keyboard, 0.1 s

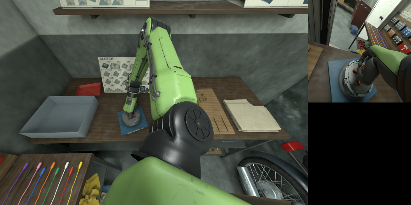R -140 595 360, 0 100 -1, -38 -1 -92, 0, tips 16 35 107, 21 54 109, 7 44 71, -10 40 63. Base. Head -66 52. Camera 693, 0 79 61, 100 0 0

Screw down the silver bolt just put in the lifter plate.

-
